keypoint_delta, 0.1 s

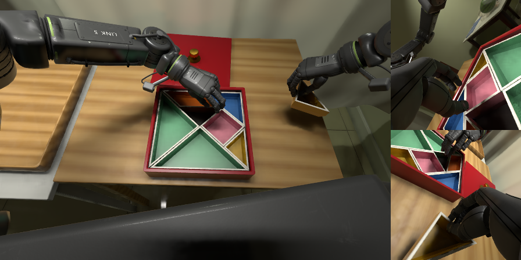R 273 386 317, 2 100 0, -94 2 35, 0, tips 13 34 103, 19 46 105, 5 46 104, -8 35 47, -19 36 43. L 44 406 288, 46 89 -9, -71 42 56, 26, tips 13 -20 104, 20 -59 105, 5 -59 105, -8 -34 52, -18 -33 48. Base. Head -9 62. Camera 1387, 0 88 47, 100 0 0

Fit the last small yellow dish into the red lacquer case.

R500499501500499499500499499t502514494i500494498m500494497r500500500l500500500 L502496488469509528516498541t500510500i500491500m500491500r500500502l500500502 B500500500 E499500
